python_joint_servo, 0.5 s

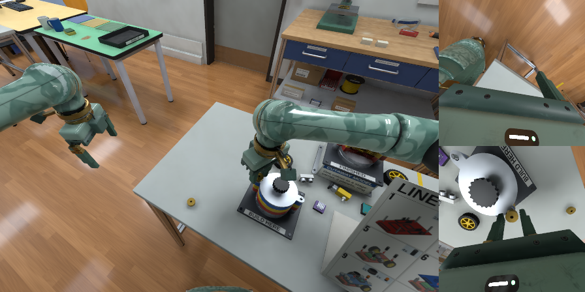R joints 80 33 -87 110 109 -107 -100, 417 -111 113, -1 0 -100, -53 85 1, 32. L joints 72 58 -67 97 115 -113 -20, 490 341 149, 1 0 -100, 100 -6 1, 110. Torso joints 338. Base. Head 0 50. Camera 143 0 569, 64 0 -77, 0 -100 0
right.servo_j([1.390, 0.574, -1.526, 1.927, 1.902, -1.876, -1.753])
right.gripper.move(0.032)
left.servo_j([1.262, 1.006, -1.176, 1.696, 1.999, -1.976, -0.346])
left.gripper.move(0.110)
torso.move(0.338)
base.move(0.000, 0.000, 0.000)
head.move(0.002, 0.872)

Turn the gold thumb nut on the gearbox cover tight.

right.servo_j([1.479, 0.571, -1.631, 1.928, 1.901, -1.778, -0.854])
right.gripper.move(0.020)
left.servo_j([1.261, 1.007, -1.176, 1.696, 1.998, -1.975, -0.347])
head.move(-0.001, 0.875)
